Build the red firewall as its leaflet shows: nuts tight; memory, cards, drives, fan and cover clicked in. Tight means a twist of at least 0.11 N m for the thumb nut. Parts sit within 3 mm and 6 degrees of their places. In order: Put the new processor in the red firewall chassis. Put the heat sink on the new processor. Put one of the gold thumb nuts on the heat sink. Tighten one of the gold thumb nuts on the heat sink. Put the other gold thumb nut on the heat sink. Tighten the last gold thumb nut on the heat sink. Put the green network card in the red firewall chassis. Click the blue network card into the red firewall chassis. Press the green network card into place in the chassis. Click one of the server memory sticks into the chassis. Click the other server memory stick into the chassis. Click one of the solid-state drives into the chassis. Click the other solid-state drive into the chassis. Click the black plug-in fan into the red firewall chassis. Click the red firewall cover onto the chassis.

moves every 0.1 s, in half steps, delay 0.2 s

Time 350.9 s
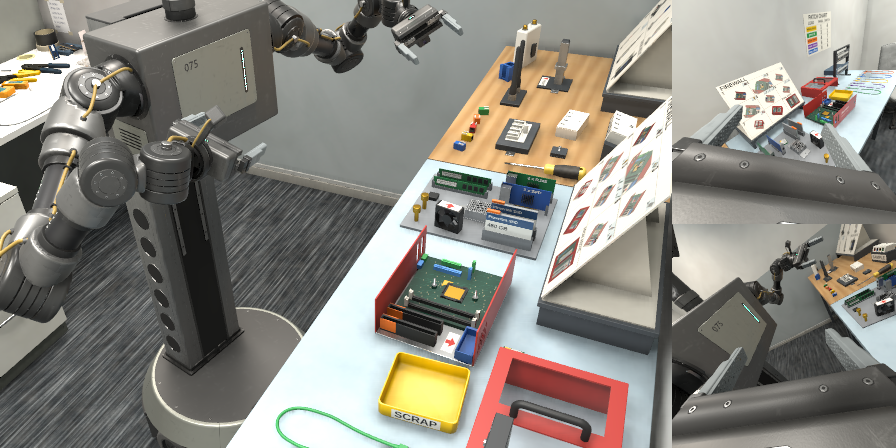C537 R453630496531520593586534463110e379658431 L558633601537512408415544471110e503669696

hold
R500494500 L500494500
R500482500e500482500 L500482500e500482500
R500466500e500464500 L500466500e500466500
R500450500e500450500 L500450500e502450499
R498440501e504446499 L498440501e505444502
R500444500e504450499 L498444501e504446500
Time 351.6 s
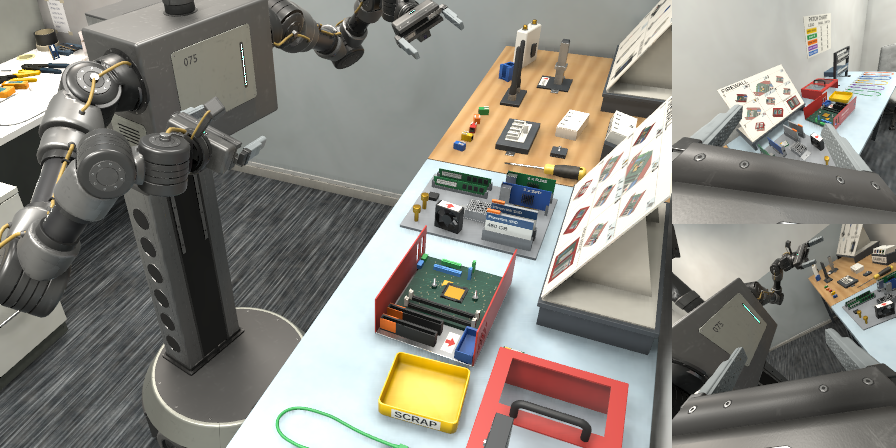C537 R453626496531520593587534463110e380655431 L558628600537512408415544471110e503666696

R500450500e502452499 L500450500e501452502
R500458500e498456501 L500456500e498456501
R500454500e498454501 L500454500e500454500
R500458500e498456501 L500458500e497458499
R500468500e494460502 L500468500e492466497
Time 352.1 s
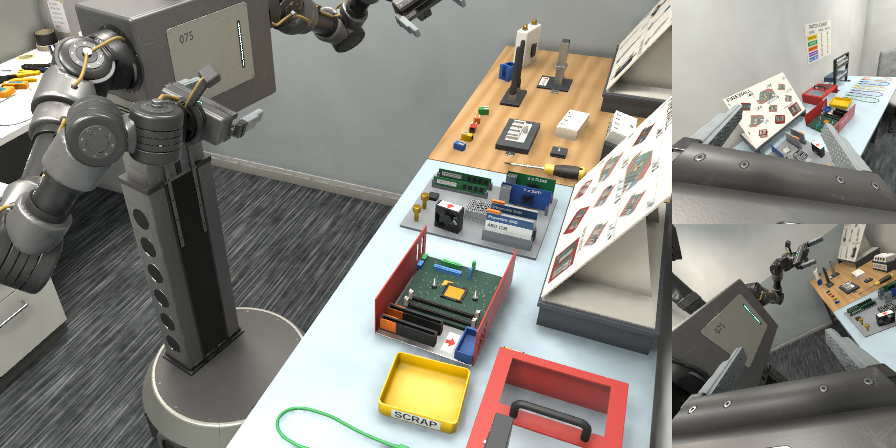C537 R453613496531520593587534463110e380643431 L558616601537512408415544471110e504653697

R500486500
hold
hold
hold
hold
